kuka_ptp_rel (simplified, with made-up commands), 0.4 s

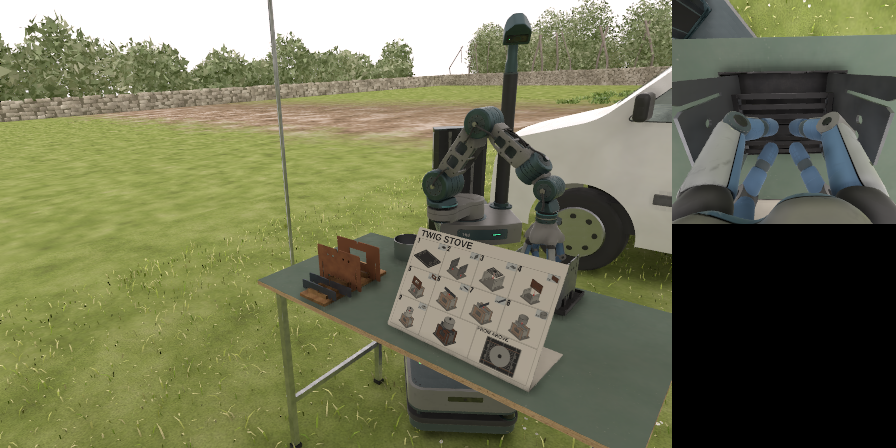R joints 40 -88 26 110 0 43 43, 436 170 875, 1 1 -100, 100 9 1, 28, tips 0 -23 157, 23 0 157, 0 24 157, -24 0 157. Torso joints 587. Base. Camera 1747 -310 1479, -94 -12 -32, -11 99 -5

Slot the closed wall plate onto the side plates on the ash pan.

PTP_REL {A1 1.84, A2 1.10, A3 -11.97, A4 0.17, A5 -0.09, A6 11.80, A7 -2.86}
GRIP(27.2)
SET_thumb({thumb_x 0.0, thumb_y 1.0, thumb_z 0.6})
SET_index({index_x -1.0, index_y 0.0, index_z 0.7})
SET_middle({middle_x 0.0, middle_y -1.7, middle_z 0.6})
SET_ring({ring_x 2.9, ring_y 0.0, ring_z 0.7})
